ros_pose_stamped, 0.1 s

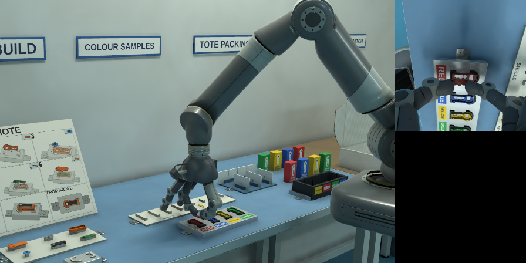R 502 245 43, -4 1 -100, 98 -18 -4, 17, tips 0 -22 158, 30 116 164, 0 18 160, -30 116 164. Camera -378 1419 605, 59 -78 -21, -79 -61 3
pose: {position: {x: 0.5018, y: 0.2447, z: 0.0427}, orientation: {x: -0.769, y: -0.639, z: 0.014, w: 0.017}}
gripper: {position: 0.0166}
thumb: {thumb_x: 0.0000, thumb_y: -0.0218, thumb_z: 0.1576}
index: {index_x: 0.0303, index_y: 0.1158, index_z: 0.1640}
middle: {middle_x: 0.0000, middle_y: 0.0180, middle_z: 0.1602}
ring: {ring_x: -0.0303, ring_y: 0.1156, ring_z: 0.1640}

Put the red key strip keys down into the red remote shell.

pose: {position: {x: 0.5026, y: 0.2443, z: 0.0385}, orientation: {x: -0.769, y: -0.639, z: 0.014, w: 0.018}}
gripper: {position: 0.0132}
thumb: {thumb_x: 0.0000, thumb_y: -0.0212, thumb_z: 0.1571}
index: {index_x: 0.0303, index_y: 0.1154, index_z: 0.1642}
middle: {middle_x: 0.0000, middle_y: 0.0164, middle_z: 0.1593}
ring: {ring_x: -0.0303, ring_y: 0.1157, ring_z: 0.1639}
